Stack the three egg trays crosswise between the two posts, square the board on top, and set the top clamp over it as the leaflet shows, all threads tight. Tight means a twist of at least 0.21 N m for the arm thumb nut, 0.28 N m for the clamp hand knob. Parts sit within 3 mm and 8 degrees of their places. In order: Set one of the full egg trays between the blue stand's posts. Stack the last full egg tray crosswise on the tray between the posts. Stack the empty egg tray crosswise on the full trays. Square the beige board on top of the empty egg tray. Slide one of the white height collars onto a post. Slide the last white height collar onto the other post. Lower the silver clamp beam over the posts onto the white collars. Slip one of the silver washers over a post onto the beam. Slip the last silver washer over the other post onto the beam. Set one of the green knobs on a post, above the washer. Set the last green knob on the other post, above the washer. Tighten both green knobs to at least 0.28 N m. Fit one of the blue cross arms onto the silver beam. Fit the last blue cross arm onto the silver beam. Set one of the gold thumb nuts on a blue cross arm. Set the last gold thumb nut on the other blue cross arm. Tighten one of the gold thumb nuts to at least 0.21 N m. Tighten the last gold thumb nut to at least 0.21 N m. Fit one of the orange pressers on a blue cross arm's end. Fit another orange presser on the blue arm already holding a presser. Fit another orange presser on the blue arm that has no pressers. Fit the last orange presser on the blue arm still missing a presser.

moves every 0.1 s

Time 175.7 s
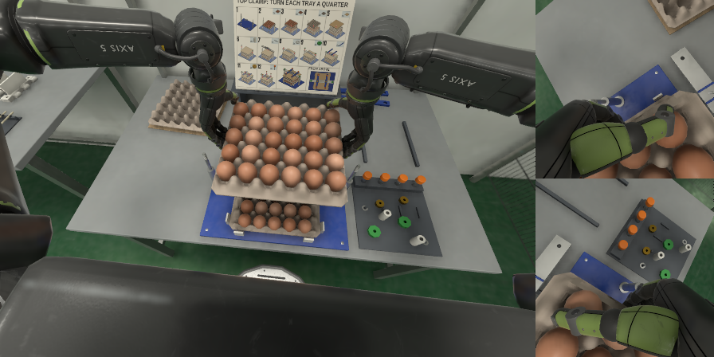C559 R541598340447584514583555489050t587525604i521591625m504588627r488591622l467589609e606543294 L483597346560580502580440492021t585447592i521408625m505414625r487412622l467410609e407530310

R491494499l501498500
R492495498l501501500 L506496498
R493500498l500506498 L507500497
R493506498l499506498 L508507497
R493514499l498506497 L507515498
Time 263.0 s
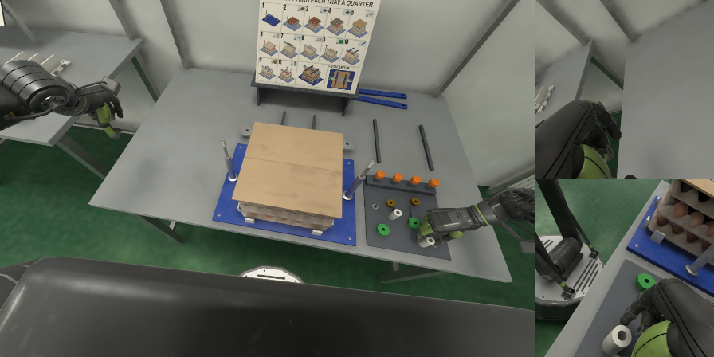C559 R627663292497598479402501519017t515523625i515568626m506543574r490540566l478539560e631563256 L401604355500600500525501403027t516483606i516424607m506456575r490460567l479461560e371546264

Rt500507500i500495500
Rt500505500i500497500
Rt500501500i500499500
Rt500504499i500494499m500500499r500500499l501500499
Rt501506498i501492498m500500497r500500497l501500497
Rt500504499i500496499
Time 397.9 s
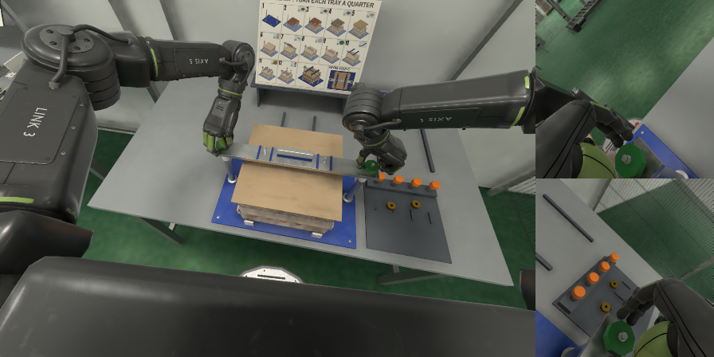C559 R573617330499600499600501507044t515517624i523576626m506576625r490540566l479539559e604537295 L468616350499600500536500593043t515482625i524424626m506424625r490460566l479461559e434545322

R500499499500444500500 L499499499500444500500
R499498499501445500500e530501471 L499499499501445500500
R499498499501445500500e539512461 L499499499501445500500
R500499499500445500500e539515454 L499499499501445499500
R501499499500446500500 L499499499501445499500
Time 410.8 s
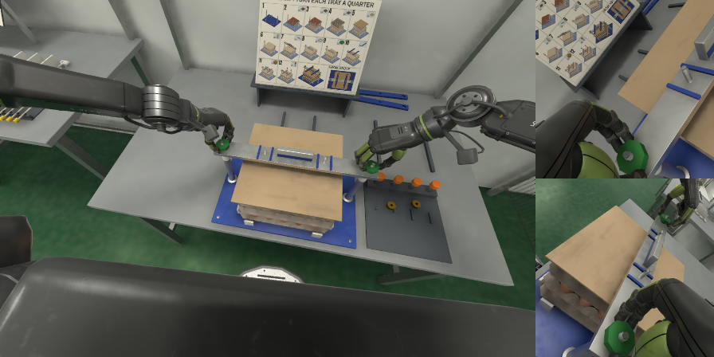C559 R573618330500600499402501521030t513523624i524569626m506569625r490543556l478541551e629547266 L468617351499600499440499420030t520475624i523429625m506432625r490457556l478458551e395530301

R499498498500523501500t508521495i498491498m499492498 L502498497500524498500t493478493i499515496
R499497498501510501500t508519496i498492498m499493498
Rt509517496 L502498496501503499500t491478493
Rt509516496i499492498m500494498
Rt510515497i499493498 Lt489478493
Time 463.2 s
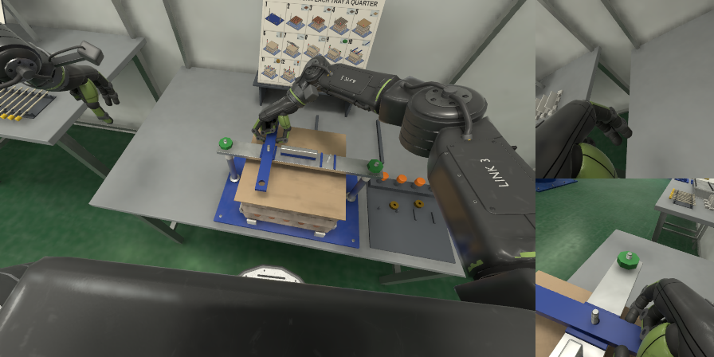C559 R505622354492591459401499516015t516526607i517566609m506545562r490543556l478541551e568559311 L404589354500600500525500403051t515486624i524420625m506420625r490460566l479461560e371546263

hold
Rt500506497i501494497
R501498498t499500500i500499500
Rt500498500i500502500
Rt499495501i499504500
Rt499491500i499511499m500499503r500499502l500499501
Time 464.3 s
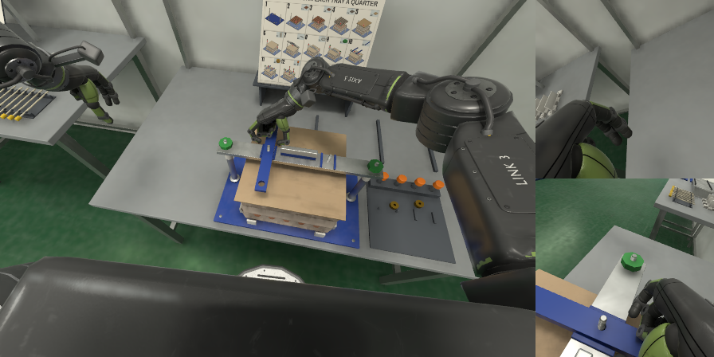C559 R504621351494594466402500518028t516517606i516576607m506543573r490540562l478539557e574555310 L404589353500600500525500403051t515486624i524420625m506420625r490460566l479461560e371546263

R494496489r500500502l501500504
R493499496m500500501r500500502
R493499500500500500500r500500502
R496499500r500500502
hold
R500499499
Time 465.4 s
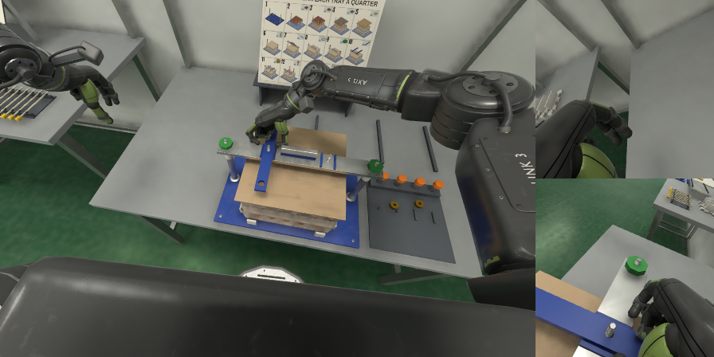C559 R503621349493595468402499519027t516518606i516576608m506544574r490540566l479539560e577553310 L404589354500600500525500403051t515486624i524420625m506420625r490460566l479461560e371546263

Rt500499500
R501499499
R502499499
R500499499
R496499500
R493498500
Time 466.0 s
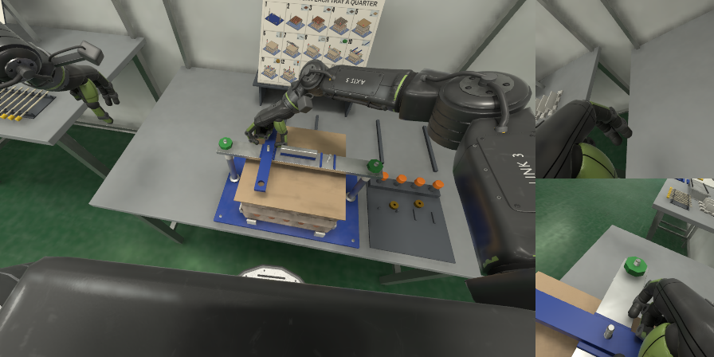C559 R502621350494595468402499519028t516517606i516576608m506544574r490540566l479539560e576553310 L404589354500600500525500403051t515486624i524420625m506420625r490460566l479461560e371546263

R494499500
R495499500
R497499499
R500499498t499502499
R505499497t499503499
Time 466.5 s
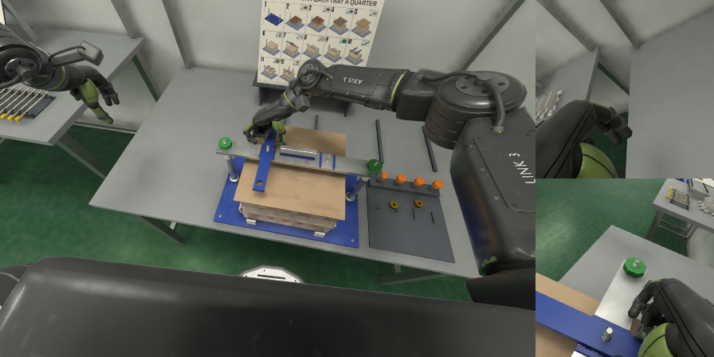C559 R501621350494595468402500519029t517516607i516576608m506544574r490540566l479539560e575553310 L404589354500600500525500403051t515486624i524420625m506420625r490460566l479461560e371546263

R507499497t499503499
hold
Rt499500500
Rt500499500
hold
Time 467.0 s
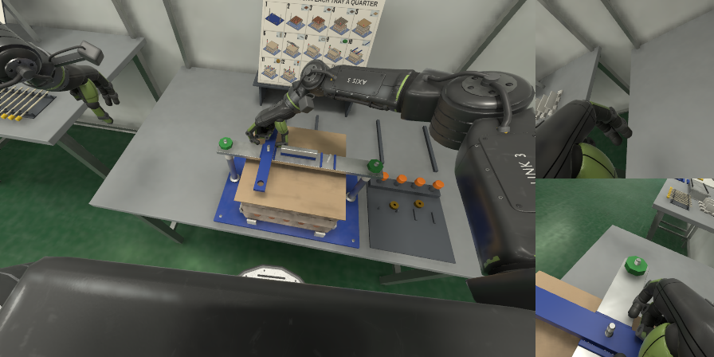C559 R503621350493595468402499519027t516518606i516576608m506544574r490540566l479539560e577553310 L404589354500600500525500403051t515486624i524420625m506420625r490460566l479461560e371546263

R501495499t501500500i500499500
R501487499
R501477499
R501467498
R507465497501494501500
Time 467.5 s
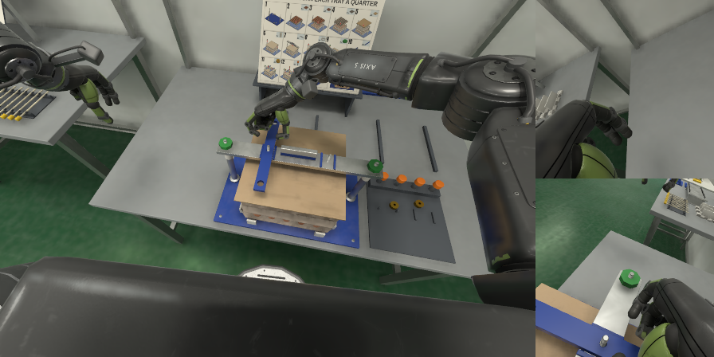C559 R503610350494595469402499518026t517518606i516576608m506544574r490540566l479539560e579547309 L404589354500600500525500403051t515486624i524420625m506420625r490460566l479461560e371546263

R520474494504480502500
R532484491507468504500
R540492489509460505500
R544497488510456506500
R545499487510454506500
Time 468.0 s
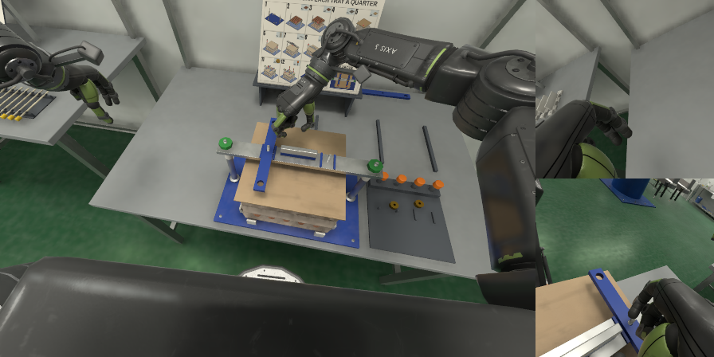C559 R522604345502599483412494453026t517518606i516576608m506544574r490540566l479539560e582547308 L404589354500600500525500403051t515486624i524420625m506420625r490460566l479461560e371546263

R545499487510454505500
R545499487510454505500e508494497
R545499487508454505500e510491495
R547499488506453503500
R547499488503453501500
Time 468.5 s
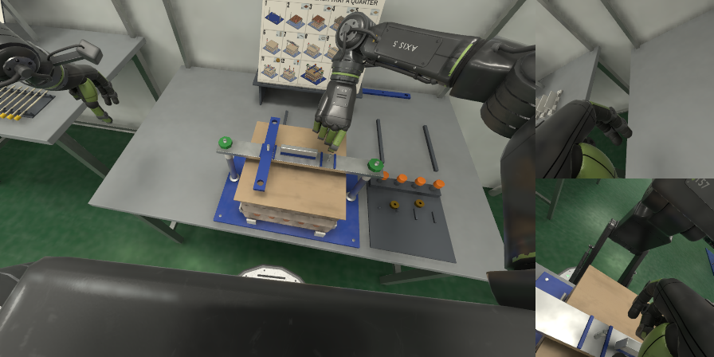C559 R546603340499600501480500402026t517518606i516576608m506544574r490540566l479539560e588543306 L404588354500600500525500403051t515486624i524420625m506420625r490460566l479461560e371546263

R545498489501453500500e505478496
R546500489500453499500e504466494
R547499490500453499500e510470490
R547499489499453499500e519480485
R547498488499453499500
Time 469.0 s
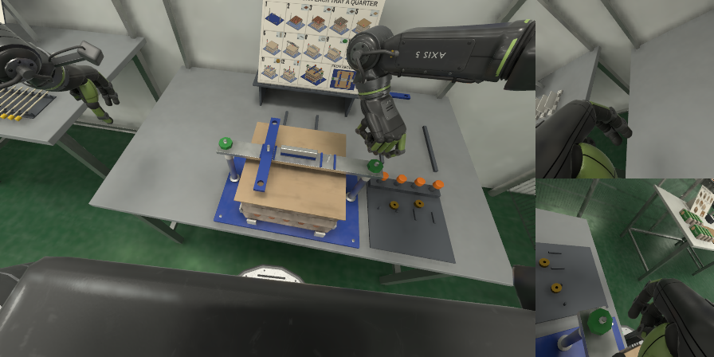C559 R570603334499600500563501422026t517518606i516576608m506544574r490540566l479539560e596531300 L404589354500600500525500403051t515486624i524420625m506420625r490460566l479461560e371546263

R547499489500453499500
R546499489500453499500
R546499489500453499500
R547499489500453499500
R546499489500453499500
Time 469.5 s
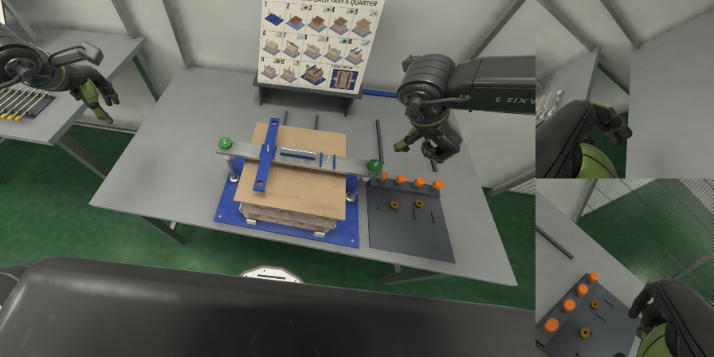C559 R595603328499600500600501498026t517518606i516576608m506544574r490540566l479539560e616527281 L404589354500600500525500403051t515486624i524420625m506420625r490460566l479461560e371546263

R545499489500453500500e548519431
R544499489501454500500e544535422
R541499489501458499500e534541420
R535498491501464499500
R525499493501475499500
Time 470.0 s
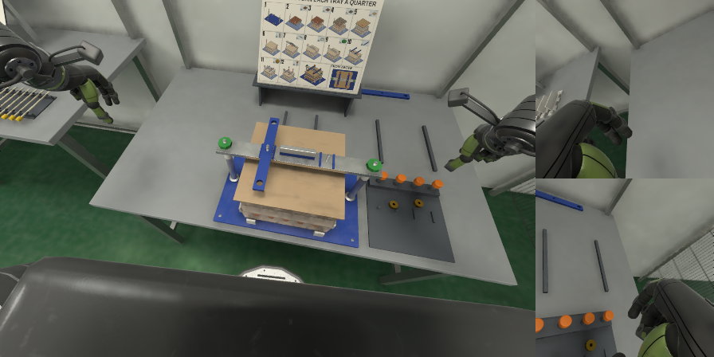C559 R615602324499600500573501568026t517518606i516576608m506544574r490540566l479539560e635542244 L404589354500600500525500403051t515486624i524420625m506420625r490460566l479461560e370546264

R515499496501485499500
hold
R501499500
R500499500500500500500
hold
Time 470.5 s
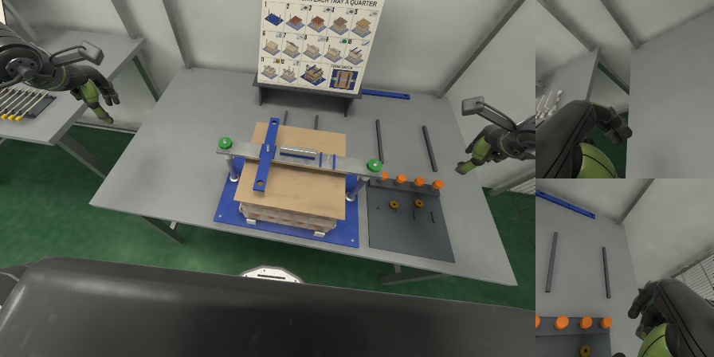C559 R618603323500600500567500574026t517518606i516576608m506544574r490540566l479539560e636546236 L404589354500600500525500403051t515486624i524420625m506420625r490460566l479461560e371546264

hold
hold
hold
R498499499
hold
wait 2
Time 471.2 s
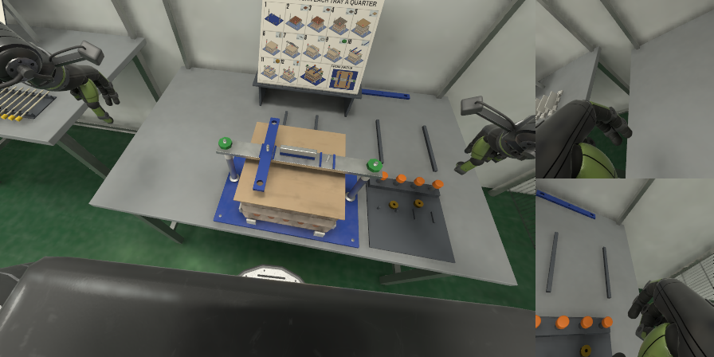C559 R618602323500600500567500574026t517518606i516576608m506544574r490540566l479539560e636545237 L404589354500600500525500403051t515486624i524420625m506420625r490460566l479461560e371546264

B501498501
B503493506
B506485512
B509476519
B513468525
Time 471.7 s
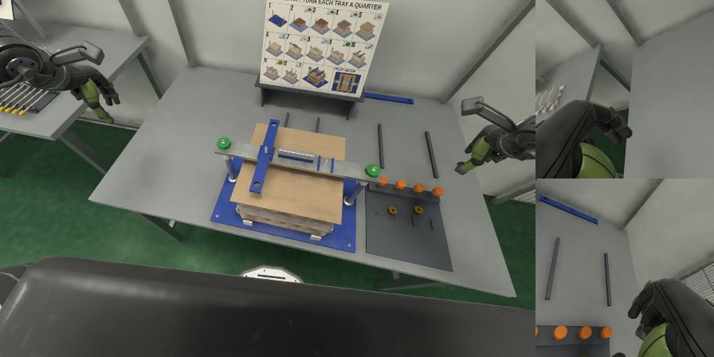C559 R618602323500600500567500574026t517518606i516576608m506544574r490540566l479539560e636546235 L405589354500600500525500403051t515486624i524420625m506420625r490460566l479461560e371546266

B516461530
B519455535
B521449540
B523445544
B525441547
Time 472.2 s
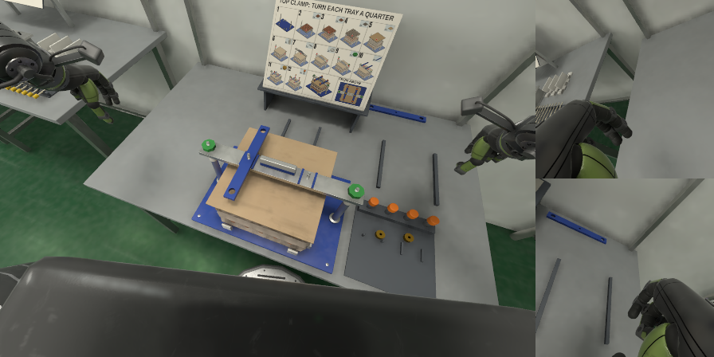C559 R618602324500600500567500574026t517518606i516576608m506544574r490540566l479539560e633545234 L404589354500600500525500403051t515486624i524420625m506420625r490460566l479461560e368546266

B527439549
B527438549
B527437550
B526438548
B525441546
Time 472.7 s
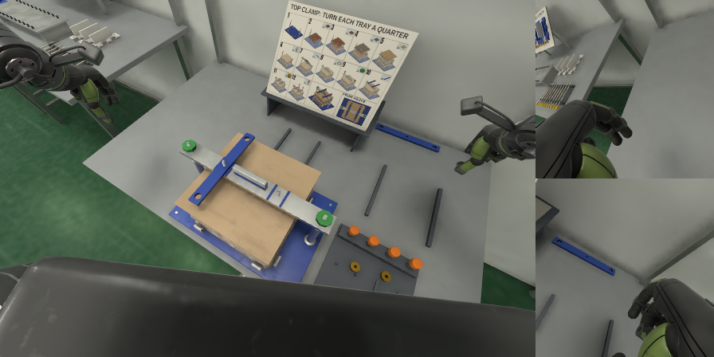C559 R617603323500600500567500574026t517518606i516576608m506544574r490540566l479539560e632545234 L404589354500600500525500403051t515486624i524420625m506420625r490460566l479461560e367546266

B523445543
B522449541
B519456535
B516462530
B513468525
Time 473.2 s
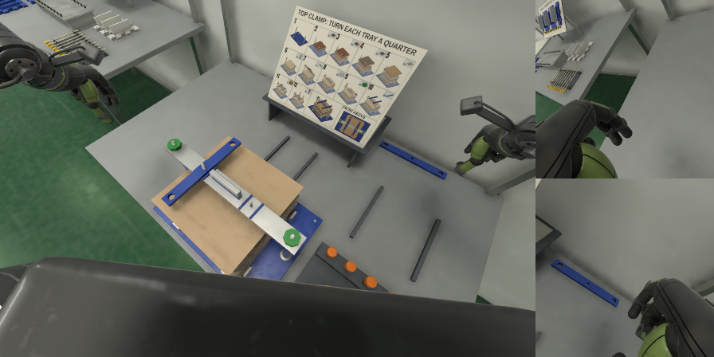C559 R617603323500600500567500574026t517518606i516576608m506544574r490540566l479539560e633545235 L403589354500600500525500403051t515486624i524420625m506420625r490460566l479461560e368546264

B510476519
B506484512
B502493506
hold
hold
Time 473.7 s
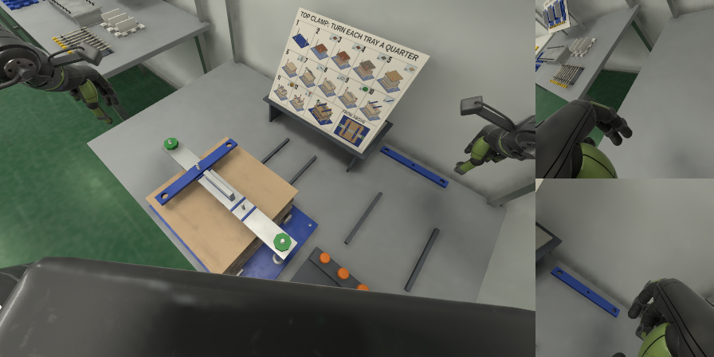C559 R617602323500600500567500574026t517518606i516576608m506544574r490540566l479539560e636545237 L403589354500600500525500403051t515486624i524420625m506420625r490460566l479461560e370546264

hold
hold
hold
hold
hold
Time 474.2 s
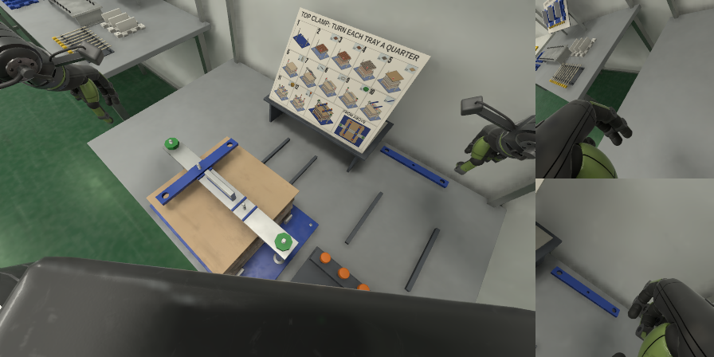C559 R618603323500600500567500574026t517518606i516576608m506544574r490540566l479539560e636545237 L404589354500600500525500403051t515486624i524420625m506420625r490460566l479461560e370546264

hold
hold
R500503499e500504500 L500503499e500504500
R500510499e500511500 L500510499e500511500
R500518499e500518500 L500518499e500518500
